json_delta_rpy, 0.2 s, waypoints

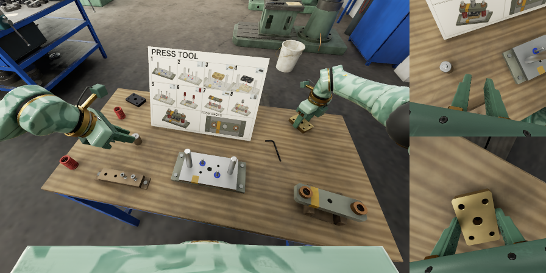R 586 -413 17, 0 -1 -100, 47 -88 1, 56. L 416 232 150, 35 -36 -86, -71 -70 0, 22. Base. Head 0 54. Camera 124 0 549, 59 0 -81, 0 -100 0

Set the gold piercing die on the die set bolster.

{"right": {"position": {"x": -0.5, "y": 2.0, "z": 8.9}, "rotation": {"roll": 0.0, "pitch": 0.0, "yaw": 0.2}, "grip": 0.42}, "left": {"position": {"x": 0.0, "y": -0.1, "z": 0.0}, "rotation": {"roll": 0.1, "pitch": 0.0, "yaw": -0.1}}, "base": {"forward": 0.0, "left": -0.2, "turn_left": 0.0}}
